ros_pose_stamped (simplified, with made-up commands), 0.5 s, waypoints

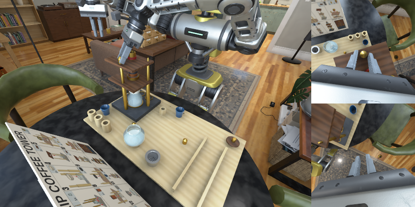R 386 -370 1104, 0 0 -100, 66 -75 0, 17. L 437 -150 1057, 44 -24 -87, -48 -88 -1, 30. Base. Camera 792 312 1296, -61 -47 -64, -64 77 4
right_pose: {position: {x: 0.3860, y: -0.3695, z: 1.1037}, orientation: {x: -0.936, y: -0.353, z: 0.000, w: 0.001}}
right_gripper: {position: 0.0174}
left_pose: {position: {x: 0.4373, y: -0.1503, z: 1.0573}, orientation: {x: 0.936, y: -0.241, z: 0.251, w: 0.061}}
left_gripper: {position: 0.0300}
base: {forward: 0.0000, left: 0.0000, turn_left: 0.000}

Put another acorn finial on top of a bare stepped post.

right_pose: {position: {x: 0.3860, y: -0.3694, z: 1.1038}, orientation: {x: -0.936, y: -0.353, z: 0.000, w: 0.001}}
left_pose: {position: {x: 0.4308, y: -0.1456, z: 1.0852}, orientation: {x: 0.936, y: -0.241, z: 0.251, w: 0.061}}
base: {forward: -0.0002, left: 0.0000, turn_left: 0.000}
